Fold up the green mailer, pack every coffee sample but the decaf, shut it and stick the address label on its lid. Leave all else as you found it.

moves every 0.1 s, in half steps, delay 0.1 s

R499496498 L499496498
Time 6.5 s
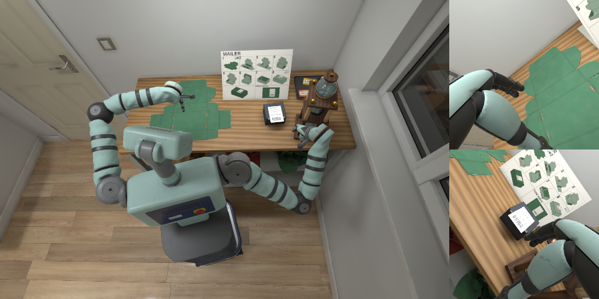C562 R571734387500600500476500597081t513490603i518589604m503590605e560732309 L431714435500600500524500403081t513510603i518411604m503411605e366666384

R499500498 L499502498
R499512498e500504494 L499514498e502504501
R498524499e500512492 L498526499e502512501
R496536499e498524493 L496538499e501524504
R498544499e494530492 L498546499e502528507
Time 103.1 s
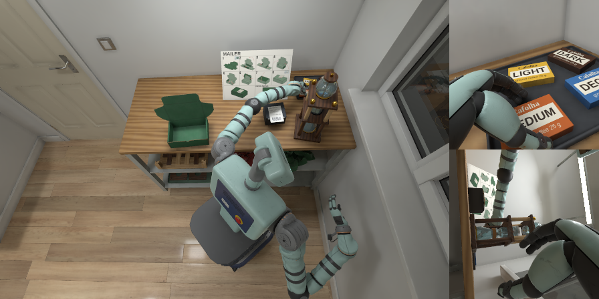C562 R613774321536537586447433551054t513506605i518572605m503573605e558793228 L611782502559581497495500400060t513498605i518425606m503426606e519738441

Li500504500m500505500
Lt500498500i500504500m500505500
Lt500502500i500504500m500501500
Li500505500
Li500505500
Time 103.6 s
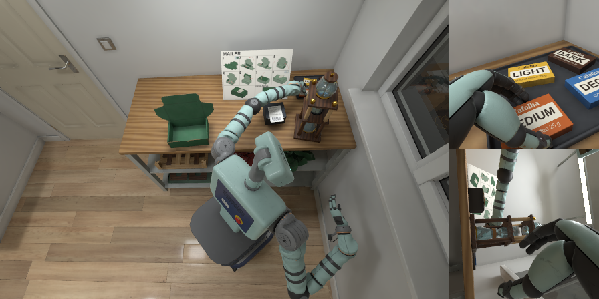C562 R613774321536537586447433551054t513506605i518572605m503573605e558793228 L610782502559581497495500400053t513497605i518431605m503431606e519738441

Lt499502500i500505500
Li500505500
Lt500502500i500505500
Lt500502500i500506500
Li500506500
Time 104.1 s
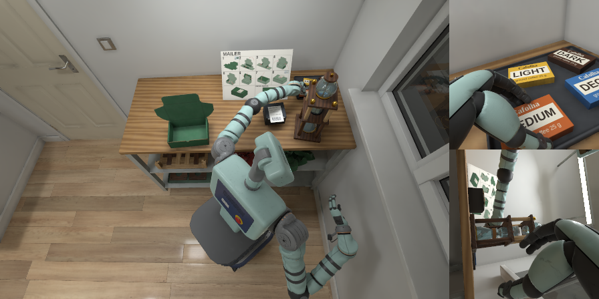C562 R613774321536537586447433551054t513506605i518572605m503573605e558793228 L610782502559581497495500400053t513500605i518438606m503431606e519738441

Lt500502500i500506500
Lt500499500i500502499m500501499
Lt500494500i500504498m500503499
Lt500489501i500506498m500504499
Lt500489501
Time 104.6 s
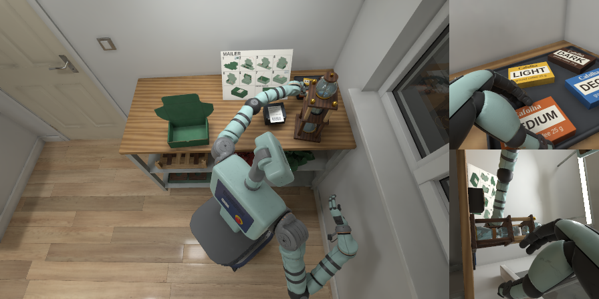C562 R613774321536537586447433551054t513506605i518572605m503573605e558793228 L610782502559581497495500400052t513501605i518442605m503432605e519738441

Li499508499m500503500
Lt500490500
hold
L496502499i500506498
hold
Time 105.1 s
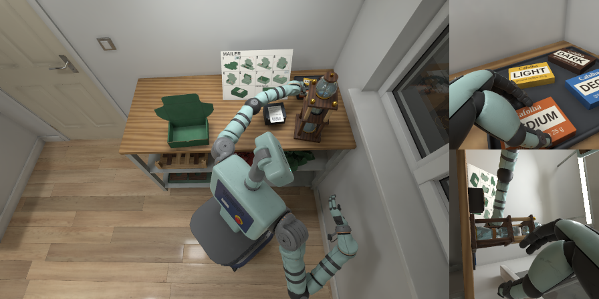C562 R613774321536537586447433551054t513506605i518572605m503573605e558793228 L610782502559581497495500400043t514495605i517443606m504436605e519738441

L499502498
L499504498
hold
hold
L498492499
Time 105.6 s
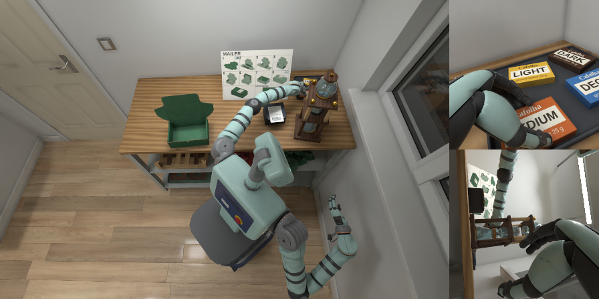C562 R613774321536537586447433551054t513506605i518572605m503573605e559793228 L610782502559581497495499400043t515495605i518443605m504436605e520739441

L494474498
L485442496502502499500
L473416493501508498500
L469410485496518499500
L472412480492528498500
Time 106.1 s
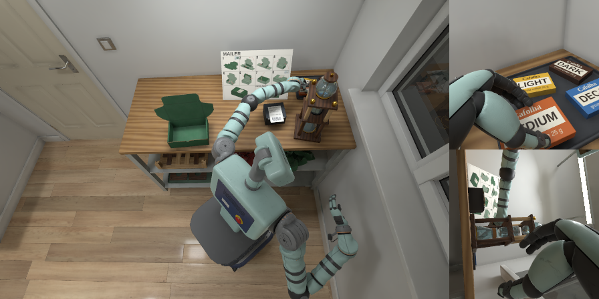C562 R614774321536537586447433551054t513506605i518572605m503573605e558793228 L608772501559581496493500400043t513495605i518443605m504436605e514733445

L477422477492534498500
L482428476492536498500
L482428476492534498500
L480428476492534498500
L474426474493532502500
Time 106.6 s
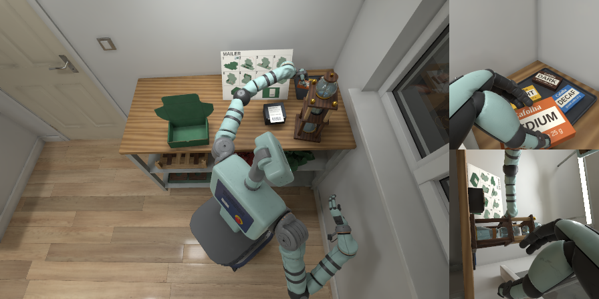C562 R613774321536537586447433551054t513506605i518572605m503573605e558793228 L602751495555579473464494407043t513495605i518444605m504436605e505726448

L467426470498528508500
L456432471505518514500e486458498
L449442474513508522500
L445452475515500527500
L446458479517496528500
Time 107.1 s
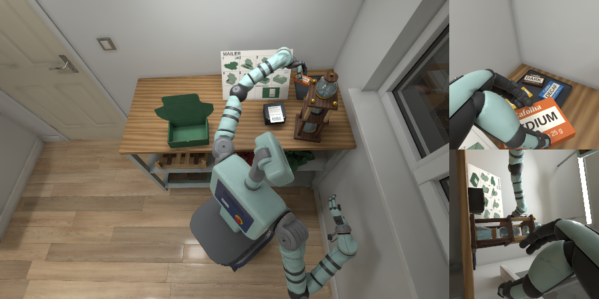C562 R613774321536537586447433551054t513506605i518572605m503573605e558793228 L592733487540584465446491416043t513495605i518444605m504436605e500717447

L445462481519494528500
L445464481521492531500
L448464479521492531500
L451466481518492526500
L468478489512494516500
